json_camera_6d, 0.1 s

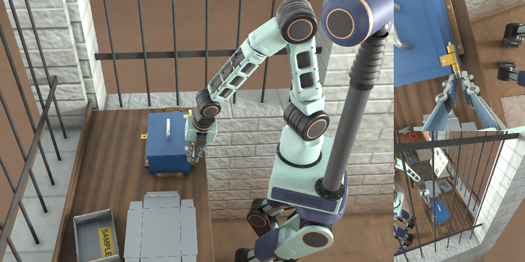R -12 88 1513, -16 61 77, 99 9 14, 11. Base. Camera 1186, -1 -74 -67
{"arm": {"position": [-0.012, 0.088, 1.513], "rotation": [-0.018, -0.784, 0.621, 0.987, 0.087, 0.139], "gripper": 0.011}, "base": [0.000, 0.000, 0.000]}

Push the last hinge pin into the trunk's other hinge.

{"arm": {"position": [-0.013, 0.087, 1.514], "rotation": [-0.018, -0.784, 0.620, 0.987, 0.087, 0.139], "gripper": 0.030}, "base": [0.000, 0.000, 0.000]}
